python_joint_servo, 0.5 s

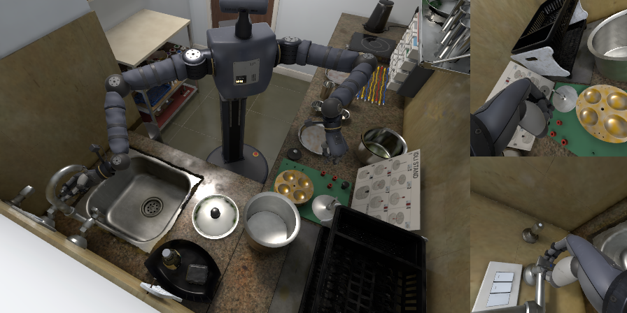R joints 81 83 -110 80 7 -67 -136, 483 -792 247, 77 -64 1, -59 -71 -38, 15, tips 14 30 124, 23 59 125, 7 62 126, -10 41 57, -22 41 52. L joints 97 50 -98 108 59 -70 70, 585 209 244, 0 -1 -100, -100 -9 0, 0, tips 21 -44 80, 17 -47 124, 6 -44 75, -10 -40 66, -22 -39 60. Torso joints 771. Base. Camera 1012 -303 1028, -56 16 -81, 26 96 1
right.servo_j([1.422, 1.456, -1.913, 1.403, 0.125, -1.168, -2.381])
right.gripper.move(0.015)
right.move_thumb(0.014, 0.030, 0.124)
right.move_index(0.023, 0.059, 0.125)
right.move_middle(0.007, 0.062, 0.126)
right.move_ring(-0.010, 0.041, 0.057)
right.move_little(-0.022, 0.041, 0.052)
left.servo_j([1.694, 0.876, -1.706, 1.885, 1.031, -1.230, 1.215])
left.gripper.move(0.000)
left.move_thumb(0.021, -0.044, 0.080)
left.move_index(0.017, -0.047, 0.124)
left.move_middle(0.006, -0.044, 0.075)
left.move_ring(-0.010, -0.040, 0.066)
left.move_little(-0.022, -0.039, 0.060)
torso.move(0.771)
base.move(0.000, 0.000, 0.000)

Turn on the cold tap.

right.servo_j([1.452, 1.532, -1.838, 1.439, 0.325, -0.989, -2.286])
right.gripper.move(0.000)
right.move_thumb(0.017, 0.051, 0.117)
right.move_index(0.022, 0.050, 0.121)
right.move_middle(0.006, 0.050, 0.120)
right.move_ring(-0.010, 0.043, 0.056)
right.move_little(-0.022, 0.042, 0.051)
left.servo_j([1.695, 0.876, -1.706, 1.886, 1.031, -1.230, 1.215])
left.move_index(0.017, -0.048, 0.125)
left.move_middle(0.006, -0.044, 0.074)
